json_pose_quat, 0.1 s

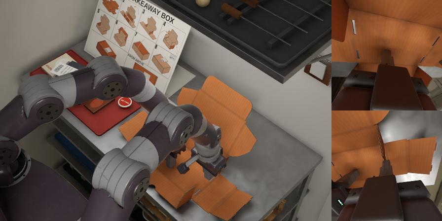R 524 -112 60, 15 1 -99, -1 -100 -1, 0. L 494 21 15, -3 -12 -99, -1 -99 12, 0. Base. Camera -163 -623 1311, 46 47 -75, 71 -70 0
{"right": {"position": [0.524, -0.112, 0.060], "rotation": [0.003, -0.997, 0.004, -0.073], "gripper": 0.000}, "left": {"position": [0.494, 0.021, 0.015], "rotation": [0.060, 0.998, -0.004, -0.015], "gripper": 0.000}, "base": [0.000, 0.000, 0.000]}

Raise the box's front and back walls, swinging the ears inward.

{"right": {"position": [0.529, -0.113, 0.051], "rotation": [0.002, -0.998, 0.004, -0.067]}, "left": {"position": [0.492, 0.021, 0.005], "rotation": [0.060, 0.998, -0.004, -0.025]}}
